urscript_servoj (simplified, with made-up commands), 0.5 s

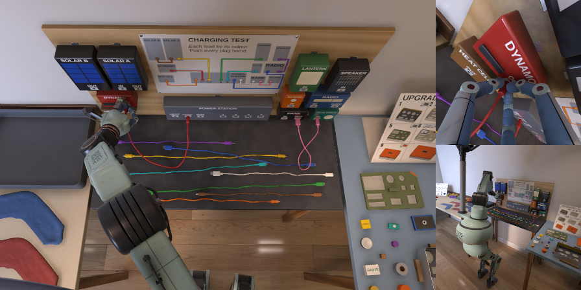R joints -41 48 81 78 -37 5, 633 393 939, 84 2 -54, 28 -87 41, 10, tips 0 -17 146, 4 3 139, -15 9 146. Torso joints 263. Base. Camera 172 38 1877, 35 3 -94, 10 -100 1
servoj([-0.7117, 0.8326, 1.4202, 1.3626, -0.6385, 0.0797])
rq_move(237)
set_thumb([0.000, -0.017, 0.146])
set_index([0.004, 0.003, 0.139])
set_middle([-0.015, 0.009, 0.146])
set_torso([0.263])
set_base([0.000, 0.000, 0.0000])

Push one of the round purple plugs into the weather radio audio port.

servoj([-0.7602, 0.7845, 1.4708, 1.4699, -0.7398, 0.0689])
rq_move(214)
set_thumb([0.000, -0.020, 0.146])
set_index([0.017, 0.009, 0.146])
set_middle([-0.017, 0.010, 0.147])
set_base([0.000, 0.000, 0.0003])
